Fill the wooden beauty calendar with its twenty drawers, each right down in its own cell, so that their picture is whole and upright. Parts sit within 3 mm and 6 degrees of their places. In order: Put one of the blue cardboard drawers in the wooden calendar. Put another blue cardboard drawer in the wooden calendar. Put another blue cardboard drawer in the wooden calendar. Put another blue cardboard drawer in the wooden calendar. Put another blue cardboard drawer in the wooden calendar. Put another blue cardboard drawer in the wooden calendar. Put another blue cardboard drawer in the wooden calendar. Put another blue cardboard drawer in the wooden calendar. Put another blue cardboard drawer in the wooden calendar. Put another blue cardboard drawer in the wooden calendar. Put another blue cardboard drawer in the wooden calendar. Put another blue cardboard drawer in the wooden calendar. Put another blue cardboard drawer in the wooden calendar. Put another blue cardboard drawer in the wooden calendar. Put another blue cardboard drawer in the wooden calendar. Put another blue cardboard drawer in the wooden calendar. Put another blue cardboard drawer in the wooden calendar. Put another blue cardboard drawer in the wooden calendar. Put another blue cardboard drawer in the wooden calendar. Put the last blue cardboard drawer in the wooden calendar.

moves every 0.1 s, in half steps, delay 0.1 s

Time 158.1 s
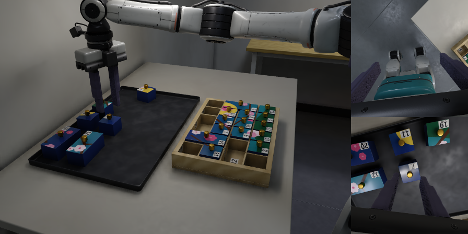C529 R452597447501600499566500575045e526538444 L566529327500600500443500582128e616476272

hold
hold
hold
R498518501501500502488e501496506
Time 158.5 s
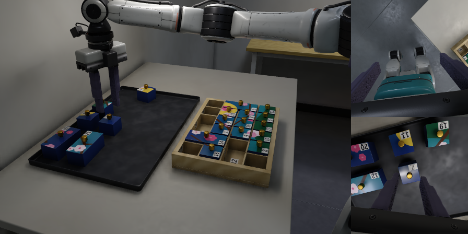C529 R452597447500600500566500575045e527538444 L566529327500600500443500582128e616476272

R498536501e503506505
R500540500e502510504
R499534498
R500518500
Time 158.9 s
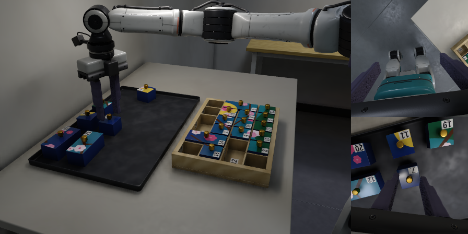C529 R452605447500600500566500575032e527539445 L566530327500600500443500582128e616476272

hold
R500500500
R500500500500500500468
hold
